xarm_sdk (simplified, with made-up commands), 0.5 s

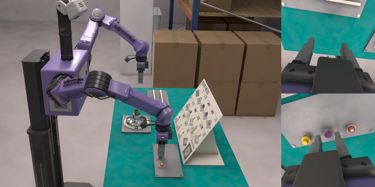R 538 -299 49, 0 0 -100, 0 -100 0, 34. L 417 326 157, 0 0 -100, 0 -100 0, 66. Base. Camera 473 -1591 937, -3 91 -42, 100 4 2
right.set_servo_cartesian([538.4, -298.9, 48.5, 180.0, -0.1, 0.1])
right.set_gripper_position(308)
left.set_servo_cartesian([417.4, 326.5, 156.7, 180.0, 0.0, 0.0])
left.set_gripper_position(599)
base.move(0.0, 0.0, 0.0)

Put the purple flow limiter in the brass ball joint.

right.set_servo_cartesian([538.9, -298.8, 30.9, 180.0, -0.1, 0.0])
left.set_servo_cartesian([417.4, 326.4, 156.7, 179.9, -0.1, 0.0])
base.move(-0.1, 0.0, 0.0)
